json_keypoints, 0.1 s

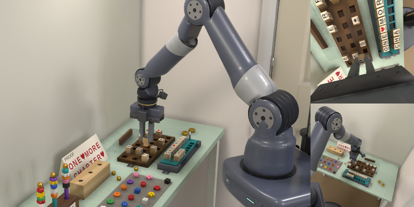R 262 -426 87, 0 0 -100, -67 75 -1, 19. Base. Camera 939 1095 836, -40 -85 -35, -91 42 2
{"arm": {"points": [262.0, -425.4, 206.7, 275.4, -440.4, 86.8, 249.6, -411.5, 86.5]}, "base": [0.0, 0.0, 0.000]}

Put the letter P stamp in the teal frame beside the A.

{"arm": {"points": [213.1, -407.7, 208.2, 219.7, -415.5, 88.2, 206.4, -400.6, 88.2]}, "base": [0.1, 0.2, 0.000]}
